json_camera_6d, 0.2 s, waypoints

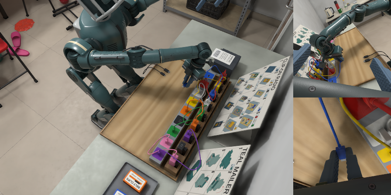R 204 -71 1269, -26 68 69, 56 69 -46, 15. L 300 -454 1228, -58 77 -27, -56 -13 82, 110. Base. Camera 1081, 0 -55 -84
{"right": {"position": [0.204, -0.071, 1.269], "rotation": [0.782, -0.267, 0.564, 0.565, 0.687, -0.458], "gripper": 0.015}, "left": {"position": [0.300, -0.454, 1.228], "rotation": [-0.591, -0.626, -0.509, -0.563, -0.132, 0.816], "gripper": 0.110}, "base": [0.000, 0.000, 0.000]}

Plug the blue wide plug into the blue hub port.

{"right": {"position": [0.207, -0.098, 1.235], "rotation": [0.864, -0.284, 0.417, 0.477, 0.728, -0.493], "gripper": 0.000}, "left": {"position": [0.300, -0.454, 1.228], "rotation": [-0.590, -0.626, -0.510, -0.565, -0.132, 0.815], "gripper": 0.110}, "base": [0.000, 0.000, 0.000]}
